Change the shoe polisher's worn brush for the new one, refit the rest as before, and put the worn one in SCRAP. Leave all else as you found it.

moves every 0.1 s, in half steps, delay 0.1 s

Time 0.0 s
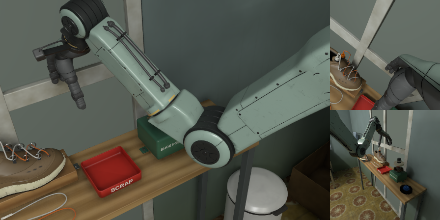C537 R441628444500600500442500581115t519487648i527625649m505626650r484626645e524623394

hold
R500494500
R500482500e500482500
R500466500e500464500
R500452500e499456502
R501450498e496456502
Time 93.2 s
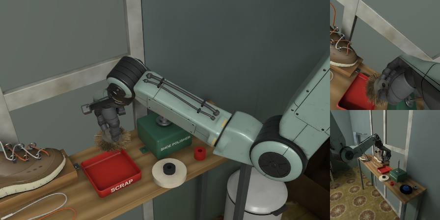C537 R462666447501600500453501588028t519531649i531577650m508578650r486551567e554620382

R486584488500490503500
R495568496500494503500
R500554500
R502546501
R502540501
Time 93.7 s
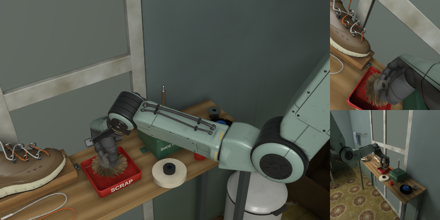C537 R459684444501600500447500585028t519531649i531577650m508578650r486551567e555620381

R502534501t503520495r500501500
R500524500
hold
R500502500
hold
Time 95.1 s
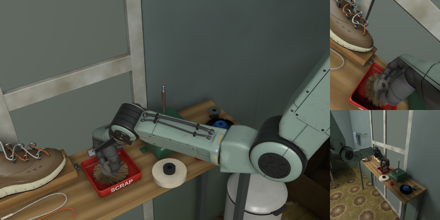C537 R459692445500600500447500585032t520528648i531579650m508579650r486552567e554620382

Rt500490501i500512500m500512500r500499506
Rt500492500i499510500m500510500r500499506
Rt500497500r500499506
Rr500498505
Rr500498504
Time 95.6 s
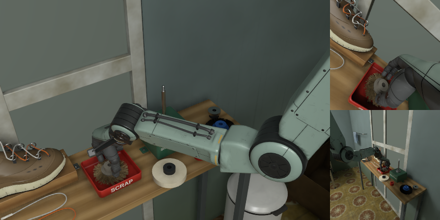C537 R459692445500600500447500585057t520517649i531594650m508594650r487550575e554620382

hold
R500490500
R501474498r500500501
R514456496500498500500
R534440495500496500500
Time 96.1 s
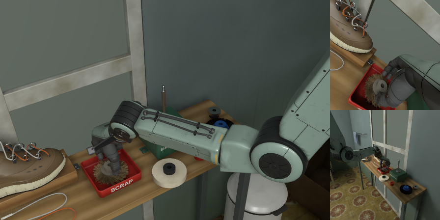C537 R459690444500600500447500585058t520518649i530594650m508594650r487548579e555620382

R558436494500496500500
R582446494498496499500
R596458499498494499500
R600468504500492500500
R601476511500492500500
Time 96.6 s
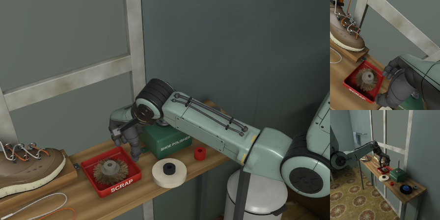C537 R473676443500600500444500583058t520518649i530594650m508594650r487548580e570624375

R602480520500492497500
R603486528500492497500
R600492534498492499500
R597496541498492499500
R594500550501492498500
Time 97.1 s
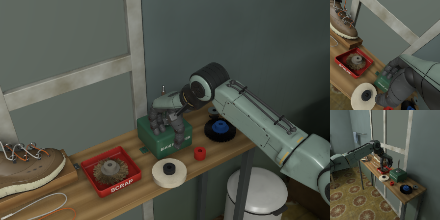C537 R504670449499600500437500578058t520518649i530594650m508594650r487548580e584625365

R591504557501492498500
R582508564500492497500
R576512571500494497500
R572516576501494498500
R565522580501494498500
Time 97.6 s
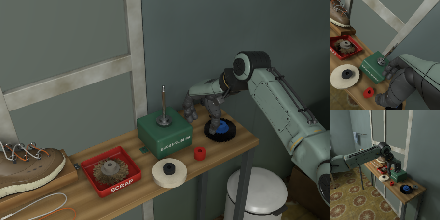C537 R528671465499600500431500573058t520518649i530594650m508594650r487548580e582625367

R557528584501494498500
R545536579501494498500
R533544566501496498500
R519544545
R507538519501500498500
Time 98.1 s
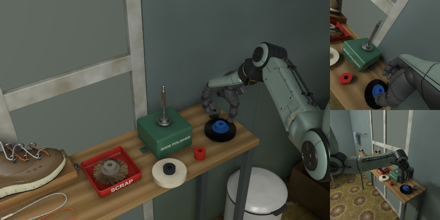C537 R542680486499600500427500569058t520518649i530594650m508594650r487548580e580624384

R502526504
hold
hold
R498500499
hold
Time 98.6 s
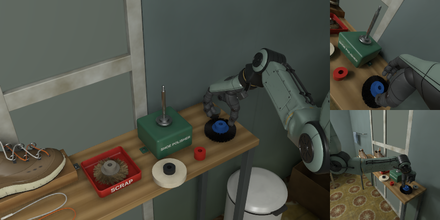C537 R543685489500600500427500568058t520518649i530594650m508594650r487548580e579623387

hold
R502516501t500502500i500498500m500497500
R503532503t500505500i500495500m500494500
R503536503t500506500
R502530501t500505500i500495500m500494500
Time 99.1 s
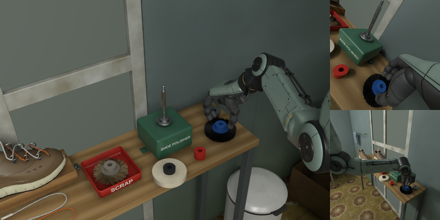C537 R543689489500600500427500568053t520520649i530592650m508591650r487548580e579623387

R500516500t500505500i500495500m500494500
R500504500t500505500i500495500m500494500
Rt500505500i500495500m500494500
Rt500505500i500495500m500494500
Rt500505500i500495500m500494500
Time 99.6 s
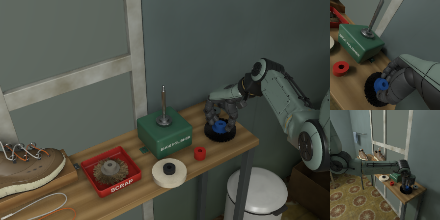C537 R543693489500600500427500568035t520528649i530583650m508581650r487548580e579623388

Rt499506499i500495500m500494499
Rt499501499i500495500m500499499
Ri500495500
Rt500507499i500498500m500496499
Rt501515497i500497499m500492498r500501497
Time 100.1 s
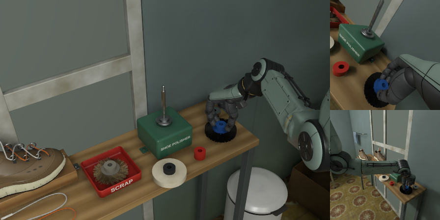C537 R543693489500600500427500569030t519529649i531577650m508579650r487548580e579623388

R500496500t502519496i499495498m499491497r500500496
R500482500t502517496
R500462500i499493498m499491497r500500497
R500438500t501516496r500500497
R496418499t501517496i499492498m500490497r500500497
